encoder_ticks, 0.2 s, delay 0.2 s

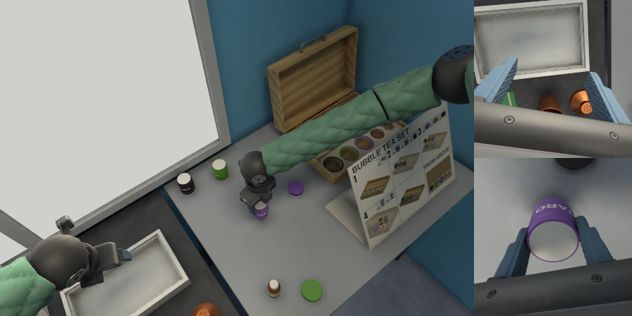R joints 72 18 -112 90 70 -63 55, 683 54 69, 0 0 -100, 44 -90 0, 53. L joints 71 87 -100 132 51 -57 56, 547 461 283, 35 0 -94, -1 -100 0, 81. Torso joints 925. Base. Camera 198 187 955, 61 -11 -78, -30 -95 -10
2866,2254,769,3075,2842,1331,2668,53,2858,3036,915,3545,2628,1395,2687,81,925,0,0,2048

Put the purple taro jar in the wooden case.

2909,2326,769,3127,2870,1326,2631,46,2858,3035,916,3546,2628,1394,2688,81,925,0,0,2048
